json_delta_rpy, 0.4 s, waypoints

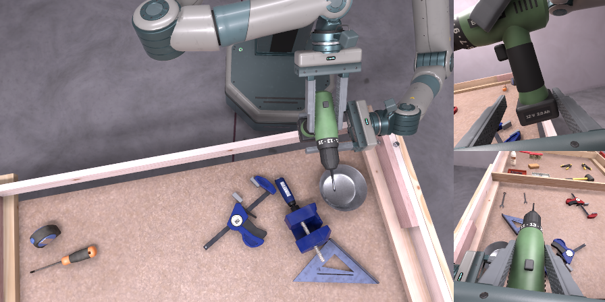R 631 -20 319, 76 9 -64, 11 -99 -1, 52. L 606 -32 189, 15 -99 -4, -99 -15 -4, 86. Camera 909 -225 1050, -28 -2 -96, -3 100 -1

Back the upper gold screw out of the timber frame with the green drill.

{"right": {"position": {"x": -1.2, "y": -0.1, "z": 3.1}, "rotation": {"roll": 0.1, "pitch": -0.2, "yaw": 0.0}, "grip": 0.32}, "left": {"position": {"x": 11.0, "y": -55.1, "z": 88.1}, "rotation": {"roll": -2.8, "pitch": 3.2, "yaw": -2.2}}}
